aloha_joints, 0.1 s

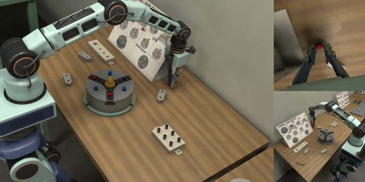R joints 2 67 -8 54 8 59 -11, 691 -66 31, 1 0 -100, 3 -100 0, 25. Torso joints 396. Base. Camera -210 -955 1049, 47 59 -66, 82 -56 8
[0.041, 1.171, -0.134, 0.939, 0.146, 1.034, -0.195, 0.18, 0.396, 0.000, 0.000, 0.000]

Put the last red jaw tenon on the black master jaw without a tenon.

[0.041, 1.171, -0.134, 0.939, 0.146, 1.034, -0.195, 0.05, 0.396, 0.000, 0.000, 0.000]
